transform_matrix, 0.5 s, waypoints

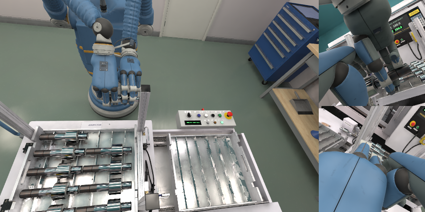R 706 102 249, 4 2 -100, 100 -1 4, 0, tips 28 68 196, 38 96 197, 7 92 192, -19 53 115. L 710 160 258, 71 -4 -70, -70 -17 -70, 116, tips 26 -6 198, 37 -147 199, 7 -148 200, -17 -49 148. Camera 1185 188 908, -54 18 -82, 9 98 16
right matrix: 0.014 0.999 0.037 0.706 1.000 -0.015 0.015 0.102 0.016 0.037 -0.999 0.249; gripper: 0.000; thumb: 0.028 0.068 0.196; index: 0.038 0.096 0.197; middle: 0.007 0.092 0.192; ring: -0.019 0.053 0.115
left matrix: 0.092 -0.697 0.711 0.710 -0.985 -0.169 -0.039 0.160 0.148 -0.696 -0.702 0.258; gripper: 0.116; thumb: 0.026 -0.006 0.198; index: 0.037 -0.147 0.199; middle: 0.007 -0.148 0.200; ring: -0.017 -0.049 0.148

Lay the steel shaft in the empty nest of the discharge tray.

right matrix: 0.016 0.998 0.054 0.707 0.999 -0.018 0.035 0.104 0.036 0.053 -0.998 0.261; thumb: 0.030 0.086 0.189; index: 0.037 0.083 0.192; middle: 0.008 0.080 0.185; ring: -0.019 0.054 0.119
left matrix: 0.096 -0.704 0.703 0.713 -0.986 -0.165 -0.030 0.245 0.138 -0.690 -0.710 0.246; index: 0.037 -0.148 0.199
